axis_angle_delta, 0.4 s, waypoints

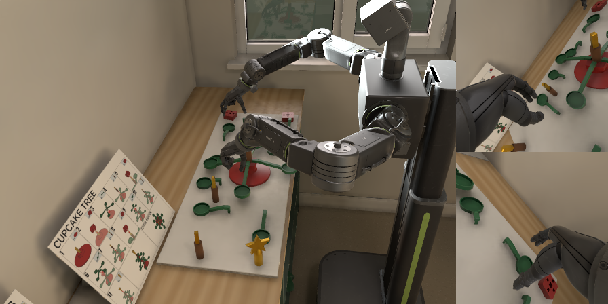R 613 -276 122, -2 0 -100, 98 20 -1, 77, tips 12 -5 105, 20 84 106, 5 84 106, -9 34 55, -18 33 50. L 504 219 214, 0 0 -100, -94 34 0, 27, tips 13 -20 105, 20 -59 105, 6 -59 105, -9 -33 56, -18 -33 50. Base. Camera 249 1221 991, 22 -79 -57, -97 -21 -8

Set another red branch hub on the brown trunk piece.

right position: 5.5 -14.1 -6.0; rotation: -0.01 -0.03 -1.00 25.1; thumb: 0.0 -0.1 0.0; index: 0.0 -0.1 0.0; ring: 0.0 0.0 0.0; little: 0.0 0.0 -0.1
left position: 0.0 0.0 0.0; gripper: 2.7; thumb: -0.1 0.0 0.0; middle: 0.0 0.0 0.0; ring: 0.0 0.0 -0.1; little: 0.0 0.0 0.0
base: 0.0 0.0 0.0
